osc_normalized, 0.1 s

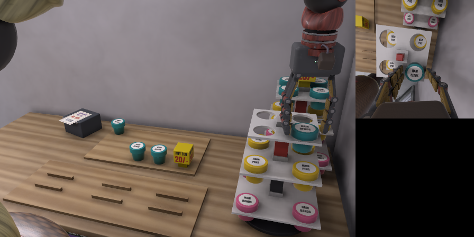R 549 -459 300, 0 0 -100, 31 -95 0, 68. Base. Camera -122 -487 618, 80 42 -43, 45 -89 -4

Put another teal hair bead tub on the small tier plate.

[0.001, 0.000, 0.028, 0.000, 0.000, 0.000, -0.04, 0.000, 0.000, 0.000]
